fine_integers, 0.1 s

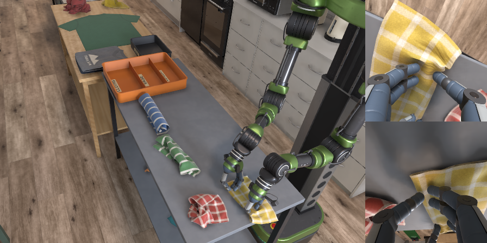R 572 127 21, 8 31 -95, -99 9 -6, 5, tips 0 -12 145, 12 11 146, -12 11 146. L 546 248 21, 0 -3 -100, 94 33 -1, 21, tips 0 19 146, 12 -19 146, -12 -19 146. Base. Camera 1146 742 1083, -34 -67 -65, -91 41 5
57167,12738,2126,-19410,20999,2512,504,0,-1151,14536,1151,1057,14640,-1152,1070,14647,54610,24798,2074,18051,25435,-413,2110,0,1936,14561,1151,-1878,14648,-1152,-1890,14644,0,0,0

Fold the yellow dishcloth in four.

57054,13462,1854,-19402,20981,2542,718,0,-1129,14530,1152,1482,14823,-1151,1106,14661,54519,25398,2063,18051,25450,-395,2115,0,1964,14569,1151,-1871,14654,-1152,-1877,14649,-3,0,1
